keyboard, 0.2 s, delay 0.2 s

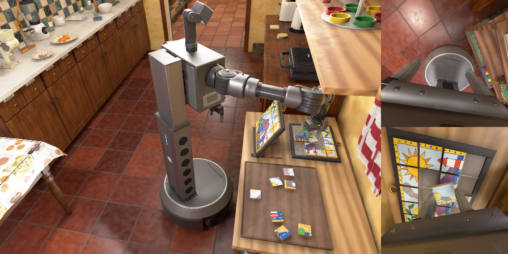R 616 1036 1136, 0 100 0, -98 0 -18, 49. L 107 1182 1566, 0 100 0, 55 0 -84, 110. Base. Camera 1826, -5 63 78, 100 7 0

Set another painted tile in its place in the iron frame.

R> d23 f1 w40 e6 x10
